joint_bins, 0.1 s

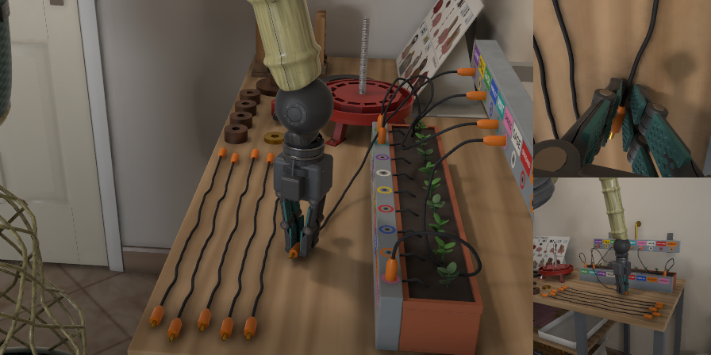R joints 123 1 -8 110 25 -15 94, 674 -294 26, 1 0 -100, 83 -55 0, 13. Torso joints 709. Base. Camera 494 -1295 642, 11 89 -45, 99 -12 0

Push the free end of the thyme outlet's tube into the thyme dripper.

138 131 129 132 130 125 128 0 128 128 128 128
